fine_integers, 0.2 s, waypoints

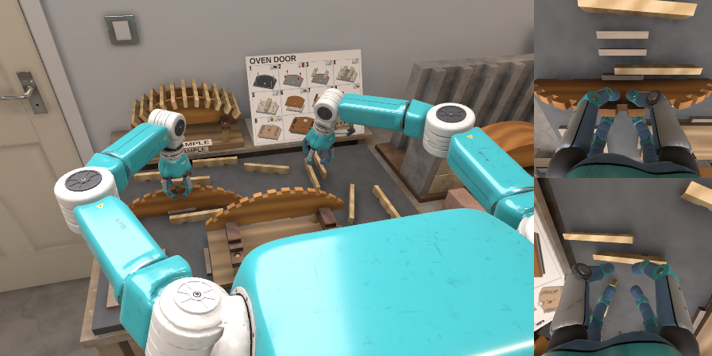R 637 -124 902, 25 -2 -97, -64 75 -18, 37, tips 0 -25 123, 25 0 123, 0 25 123, -25 0 123. L 580 297 888, 0 0 -100, 71 -71 0, 19, tips 0 15 124, 15 0 124, 0 -17 124, -17 0 124. Base. Camera -180 244 1551, 74 -19 -64, -23 -97 3
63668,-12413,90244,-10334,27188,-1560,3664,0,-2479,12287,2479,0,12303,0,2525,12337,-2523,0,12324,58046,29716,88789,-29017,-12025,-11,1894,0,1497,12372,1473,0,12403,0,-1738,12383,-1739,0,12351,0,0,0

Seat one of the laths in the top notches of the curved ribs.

63669,-12411,90240,-10334,27189,-1559,3696,0,-2501,12294,2513,0,12313,0,2559,12348,-2556,0,12334,58055,29770,88915,-29016,-12030,-9,0,0,-997,10672,-1907,0,9701,0,1419,9924,1640,0,9803,0,0,3
